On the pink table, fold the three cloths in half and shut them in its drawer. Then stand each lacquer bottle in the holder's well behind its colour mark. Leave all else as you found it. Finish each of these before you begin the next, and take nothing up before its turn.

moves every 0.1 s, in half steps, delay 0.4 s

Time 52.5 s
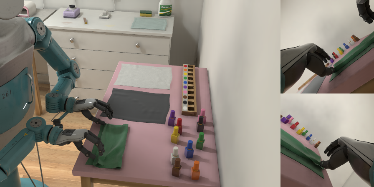C530 R467690469568570480568429480030t515525625i521569625m504569626e381681419 L470691522576564489436577509030t515476624i521431626m504431625e419680603

R490496501
hold
L500500500
hold
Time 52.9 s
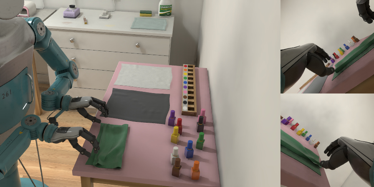C530 R462689470568570480568429480030t515525625i521569625m504569626e379681419 L466689522576564489436577509030t515476624i521431626m504431625e417681603

R502500500t500504500i500497500m500497500 Lt500497500i500504500m500503500
R506498499501498506500t500506500i500495500m500494500 L506498499501500506500t500495500i500506500m500505500
R512494499503496512500i500495500 L512494497501500512500i500506500m500505500
R516492499503496514500t500505500i500495500m500494500 L516492495502500518500t500496500i500507500m500505500
R518492500505496516500t500505500i500495500m500494500 L518494496504500520500t500496500i500506500m500505500
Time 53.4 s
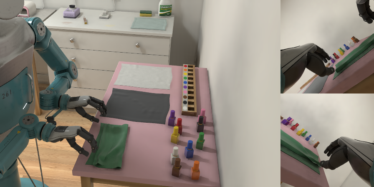C530 R461688470568570480568429480030t515525625i521569625m504569626e378681419 L465689523576564489436577509030t515476624i521431626m504431625e416681604

R520494498504496520500t500505500i500495500m500494500e531486495 L520494496504500522500i500507499m500505500e525496488
R522494498504494522500t500505500i500494500m500494500 L522494496504500524500t500497500i500507499m500505500e529494487
R526494496506494523500t500505500i500494500m500494500 L525494494504500526500t500496500i500506500m500505500e530494483
R526496498506494525500t500505500i500494500m500494500 L525494494503500528500t500496500i500504500m500505500
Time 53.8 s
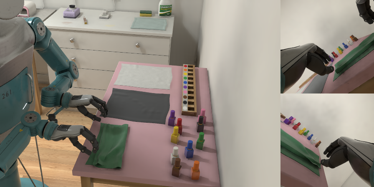C530 R463688470564574482572433480019t515530625i521564625m504563626e380680419 L466688522572569490432573509020t515471624i521437626m504436625e418681603

R526498498506494527500t500505500i500494500 L525496494503500528500t500496500i500504500m500506500
R524498498506494527500t500502499i500498499m500499499 L527498494503500528500t500496500m500505500
R524500498506494525500t501512496i499492497m500495498 L527500494503500528500t500496500
R526504500504496524500t502524490i498484493m500491496 L527502494503500528500t500496500
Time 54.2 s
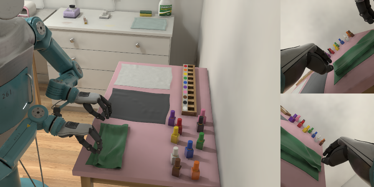C530 R467687470551585488583447481005t515537625i521557626m504555626e387677418 L471688521557582492419558511008t515467624i521446625m504443626e424680599

R524506500504496524500t503528487i498481491m501490495 L527504494503500528500t500495500
R522508500504496522500t503518492i500486494m501495497 L524506496504500526500t500499500
R520510500504496520500t502509496i502492497m500499499 L522508496504500524500t501490496i499507497m500504498
R520512502504496518500t500501499i501498499m499501500 L520510496502500522500t501486495i499510496m500505498
